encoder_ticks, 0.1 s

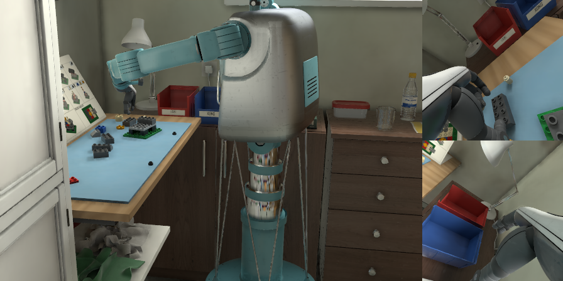R joints -9 59 65 131 81 -109 13, 300 -468 284, 0 0 -100, 100 0 0, 96, tips 15 -12 123, 21 106 124, 4 106 125. L joints 80 25 -89 74 93 -47 -25, 553 47 59, 0 1 -100, -37 93 1, 33, tips 15 -14 109, 15 -80 110, 6 -44 74. Torso joints 333. Base. Camera -590 1696 557, 41 -86 -29, -90 -43 0
1944,2722,2792,3535,2975,813,2192,96,15,-12,123,21,106,124,4,106,125,2963,2329,1034,2891,3101,1517,1762,33,15,-14,109,15,-80,110,6,-44,74,333,0,0,2048

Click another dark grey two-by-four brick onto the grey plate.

1944,2721,2793,3536,2976,812,2192,96,15,-12,123,21,106,124,4,106,125,2934,2246,1088,2712,3214,1434,1488,33,15,-14,109,15,-80,110,6,-44,74,333,0,0,2048
